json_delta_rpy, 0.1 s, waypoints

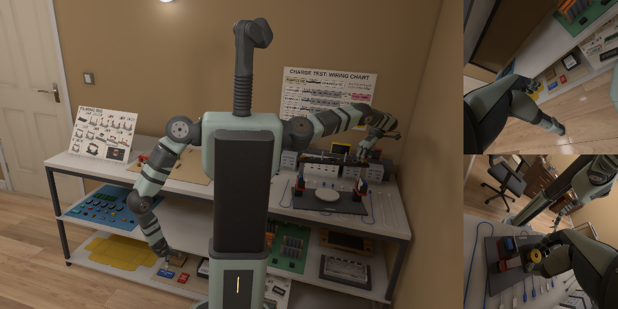R 311 -602 1007, 0 0 -100, -46 89 0, 30, tips 13 18 104, 20 61 105, 5 61 105, -9 34 55. L 168 303 527, 1 -2 -100, -100 0 -1, 81, tips 13 10 103, 18 -89 104, 3 -90 105, -11 -90 102. Base. Camera -1050 79 1620, 91 -4 -40, -3 -100 3

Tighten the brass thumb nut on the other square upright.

{"right": {"position": {"x": -1.5, "y": -0.7, "z": 0.4}, "rotation": {"roll": -0.2, "pitch": -0.1, "yaw": -0.1}, "thumb": {"thumb_x": -0.7, "thumb_y": -0.4, "thumb_z": 0.0}, "index": {"index_x": 0.9, "index_y": -1.1, "index_z": -0.1}, "middle": {"middle_x": 0.0, "middle_y": 0.5, "middle_z": 0.9}, "ring": {"ring_x": 0.0, "ring_y": 0.0, "ring_z": -0.5}}, "left": {"position": {"x": -0.8, "y": -0.1, "z": 0.3}, "rotation": {"roll": -0.1, "pitch": 0.0, "yaw": 0.0}, "thumb": {"thumb_x": 0.0, "thumb_y": -0.1, "thumb_z": 0.0}}}
